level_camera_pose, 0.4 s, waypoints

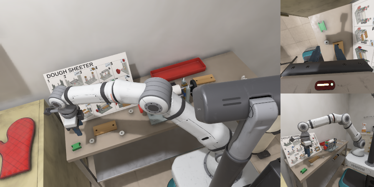R -363 805 515, 0 100 0, -13 0 99, 44. Base. Camera 1697, -8 75 65, 99 10 0
R409701379500600500487500599044 B500500500

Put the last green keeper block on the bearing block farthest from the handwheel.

R396719372500600500461500592044
